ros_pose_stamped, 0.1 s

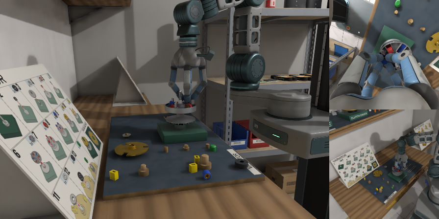R 430 -36 1004, 0 0 -100, 93 -38 0, 16, tips 0 -16 158, 18 0 157, 0 19 158, -17 0 158. Base. Camera 693 725 1154, -23 -94 -24, -97 24 -2
pose: {position: {x: 0.4295, y: -0.0358, z: 1.0042}, orientation: {x: 0.829, y: 0.559, z: -0.001, w: 0.002}}
gripper: {position: 0.0160}
thumb: {thumb_x: 0.0000, thumb_y: -0.0163, thumb_z: 0.1577}
index: {index_x: 0.0182, index_y: 0.0000, index_z: 0.1570}
middle: {middle_x: 0.0000, middle_y: 0.0187, middle_z: 0.1575}
ring: {ring_x: -0.0166, ring_y: 0.0000, ring_z: 0.1579}
base: {forward: 0.0000, left: 0.0000, turn_left: 0.000}

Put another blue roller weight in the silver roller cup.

pose: {position: {x: 0.4289, y: -0.0351, z: 0.9967}, orientation: {x: 0.827, y: 0.562, z: -0.001, w: 0.002}}
gripper: {position: 0.0008}
thumb: {thumb_x: 0.0000, thumb_y: -0.0124, thumb_z: 0.1561}
index: {index_x: 0.0140, index_y: 0.0000, index_z: 0.1551}
middle: {middle_x: 0.0000, middle_y: 0.0121, middle_z: 0.1544}
ring: {ring_x: -0.0113, ring_y: 0.0000, ring_z: 0.1557}
base: {forward: 0.0001, left: 0.0000, turn_left: 0.000}
